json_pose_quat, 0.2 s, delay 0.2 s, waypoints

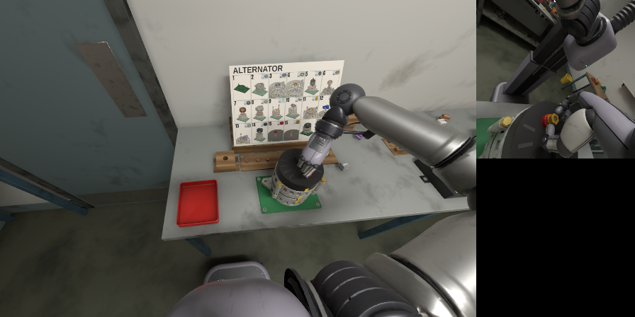R 357 -231 198, 0 -1 -100, -71 71 0, 11, tips 14 22 90, 14 56 91, 5 36 61, -8 34 55. Base. Head -6 54. Camera 123 -10 616, 58 -6 -81, -10 -100 0
{"arm": {"position": [0.357, -0.231, 0.198], "rotation": [0.002, 0.384, -0.923, 0.003], "gripper": 0.011, "thumb": [0.014, 0.022, 0.090], "index": [0.014, 0.056, 0.091], "middle": [0.005, 0.036, 0.061], "ring": [-0.008, 0.034, 0.055]}, "base": [0.000, 0.000, 0.000], "head": [-0.098, 0.949]}

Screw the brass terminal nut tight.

{"arm": {"position": [0.356, -0.231, 0.197], "rotation": [-0.002, 0.086, -0.996, 0.000], "gripper": 0.012, "thumb": [0.014, 0.024, 0.090], "index": [0.014, 0.054, 0.092], "middle": [0.005, 0.036, 0.062]}, "head": [-0.082, 0.937]}
